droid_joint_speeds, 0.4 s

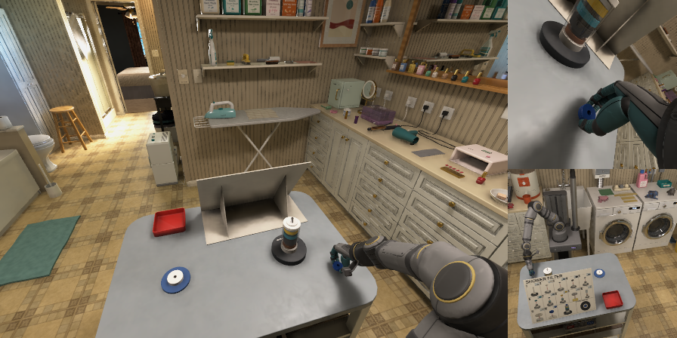R joints 81 33 43 114 21 16 -69, 433 -238 880, 0 0 -100, 100 4 0, 23, tips 13 21 104, 18 57 105, 3 57 104. Torso joints 541. Base. Camera 27 138 1537, 84 -19 -51, -22 -98 0

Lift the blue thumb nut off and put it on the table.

[0.01, 0.02, 0.00, 0.00, 0.00, -0.01, 0.00, 0.73, -0.006, -0.045, 0.013, 0.003, 0.034, 0.010, -0.001, 0.010, 0.003, 0.000, 0.000, 0.000, 0.000]
